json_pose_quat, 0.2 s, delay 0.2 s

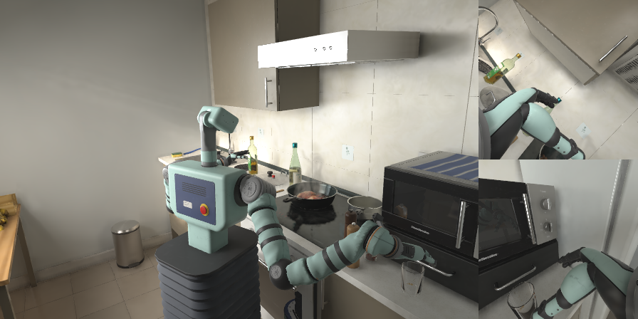R 102 -737 187, 72 12 -68, 16 -99 0, 81, tips 13 -11 103, 18 88 104, 3 90 105. L 510 209 298, 43 -89 16, -89 -44 -7, 81, tips 13 10 103, 18 -89 104, 3 -89 105. Base. Camera -864 -907 741, 74 63 -26, 63 -77 -5
{"right": {"position": [0.102, -0.737, 0.187], "rotation": [0.035, -0.913, -0.073, -0.400], "gripper": 0.081, "thumb": [0.013, -0.011, 0.103], "index": [0.018, 0.088, 0.104], "middle": [0.003, 0.090, 0.105]}, "left": {"position": [0.510, 0.209, 0.298], "rotation": [0.383, 0.534, -0.363, 0.660], "gripper": 0.081, "thumb": [0.013, 0.010, 0.103], "index": [0.018, -0.089, 0.104], "middle": [0.003, -0.089, 0.105]}, "base": [0.000, 0.000, 0.000]}

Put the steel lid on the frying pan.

{"right": {"position": [0.083, -0.739, 0.229], "rotation": [0.041, -0.916, -0.090, -0.388], "thumb": [0.013, -0.011, 0.104], "index": [0.018, 0.089, 0.104]}}
